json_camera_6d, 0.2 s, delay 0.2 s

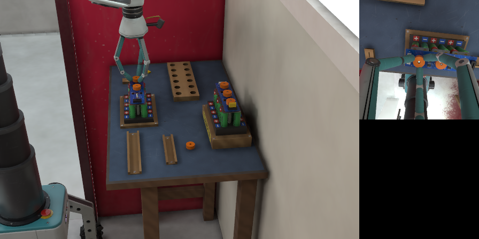R -136 -134 1499, 0 84 55, -31 52 -80, 21, tips 0 -17 200, 15 8 200, -14 9 200. Camera 804, -1 -84 -55
{"arm": {"position": [-0.136, -0.134, 1.499], "rotation": [0.952, 0.168, -0.255, -0.305, 0.521, -0.797], "gripper": 0.021, "thumb": [0.000, -0.017, 0.200], "index": [0.015, 0.008, 0.200], "middle": [-0.014, 0.009, 0.200]}}

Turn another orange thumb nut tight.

{"arm": {"position": [-0.135, -0.133, 1.499], "rotation": [0.321, 0.517, -0.793, -0.947, 0.182, -0.265], "gripper": 0.004, "thumb": [0.000, -0.008, 0.196], "index": [0.003, 0.002, 0.195], "middle": [-0.004, 0.001, 0.195]}}
